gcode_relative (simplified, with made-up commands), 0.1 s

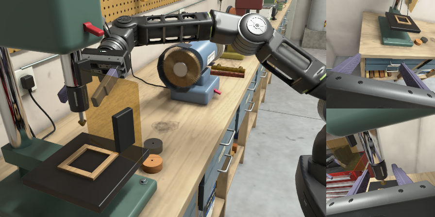R 701 -74 296, 29 91 -29, 95 -31 0, 64. L 476 264 174, 61 -53 -59, -65 -76 2, 110. Camera 542 460 536, -1 -89 -45, -100 3 -2

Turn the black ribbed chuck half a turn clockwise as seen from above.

T1 G91 G1 X1.4 Y5.2 Z-0.4
